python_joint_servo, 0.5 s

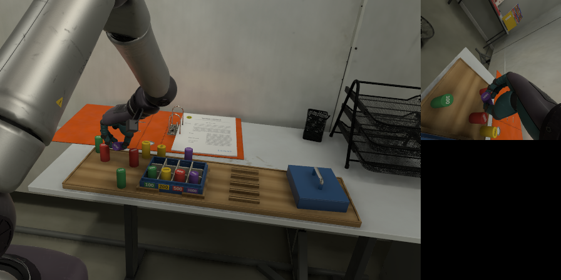R joints 21 50 4 84 -121 -49 39, 640 -39 98, 33 2 -94, 24 97 11, 17, tips 15 30 124, 24 62 126, 6 60 125, -10 43 56, -22 42 51. Torso joints 626. Base. Camera -205 -222 538, 90 -7 -44, -4 -100 8
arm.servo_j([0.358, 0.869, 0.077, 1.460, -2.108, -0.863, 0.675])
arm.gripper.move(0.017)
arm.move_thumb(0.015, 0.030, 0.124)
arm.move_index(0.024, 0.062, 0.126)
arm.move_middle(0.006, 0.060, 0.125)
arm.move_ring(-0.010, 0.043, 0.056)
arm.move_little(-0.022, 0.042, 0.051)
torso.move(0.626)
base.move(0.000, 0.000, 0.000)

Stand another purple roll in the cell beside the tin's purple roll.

arm.servo_j([0.314, 0.887, 0.002, 1.354, -2.130, -1.066, 1.145])
arm.gripper.move(0.002)
arm.move_thumb(0.018, 0.048, 0.118)
arm.move_index(0.022, 0.051, 0.122)
arm.move_middle(0.006, 0.053, 0.122)
arm.move_little(-0.021, 0.041, 0.051)
